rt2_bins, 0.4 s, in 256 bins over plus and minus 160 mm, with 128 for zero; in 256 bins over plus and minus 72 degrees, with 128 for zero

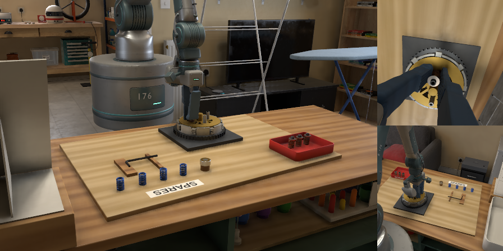R 480 1 83, 6 -1 -100, -99 15 -6, 17. Base. Camera 1462 -563 431, -82 47 -32, 49 87 1

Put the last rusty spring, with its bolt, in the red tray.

0 128 127 130 128 128 134 255 128 128 128
